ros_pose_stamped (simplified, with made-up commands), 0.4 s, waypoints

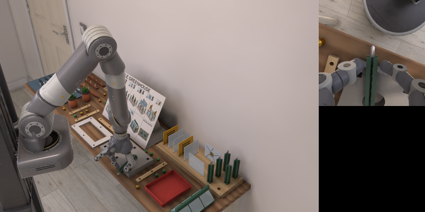R 362 44 882, -8 -7 -99, -67 74 0, 26, tips 0 -26 176, 30 124 157, 0 24 178, -30 124 157. Camera 222 -1130 2026, 23 79 -57, 96 -29 -2
pose: {position: {x: 0.3618, y: 0.0437, z: 0.8816}, orientation: {x: 0.359, y: -0.932, z: 0.019, w: 0.048}}
gripper: {position: 0.0263}
thumb: {thumb_x: 0.0000, thumb_y: -0.0260, thumb_z: 0.1761}
index: {index_x: 0.0303, index_y: 0.1243, index_z: 0.1569}
middle: {middle_x: 0.0000, middle_y: 0.0236, middle_z: 0.1783}
ring: {ring_x: -0.0303, ring_y: 0.1243, ring_z: 0.1569}

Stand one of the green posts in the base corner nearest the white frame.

pose: {position: {x: 0.3625, y: 0.0439, z: 0.8735}, orientation: {x: 0.359, y: -0.932, z: 0.020, w: 0.047}}
gripper: {position: 0.0028}
thumb: {thumb_x: 0.0000, thumb_y: -0.0185, thumb_z: 0.1761}
index: {index_x: 0.0303, index_y: 0.1246, index_z: 0.1566}
middle: {middle_x: 0.0000, middle_y: 0.0163, middle_z: 0.1783}
ring: {ring_x: -0.0303, ring_y: 0.1246, ring_z: 0.1566}
